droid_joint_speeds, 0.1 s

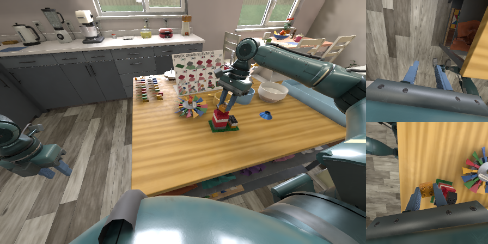R joints 90 67 -81 98 101 -96 -70, 446 -338 1024, -4 17 -98, 98 21 0, 30. L joints 105 62 -117 112 91 -76 38, 417 295 930, 0 1 -100, -17 -99 -1, 41. Torso joints 405. Base. Head -20 44. Camera 107 -28 1337, 68 -25 -69, -34 -94 0

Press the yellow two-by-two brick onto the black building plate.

[-0.04, 0.00, 0.07, -0.80, -0.13, -0.03, -0.14, 1.00, 0.00, 0.00, 0.00, 0.00, 0.00, 0.00, 0.00, 0.62, 0.000, 0.000, 0.000, 0.00, 0.00, 0.00]
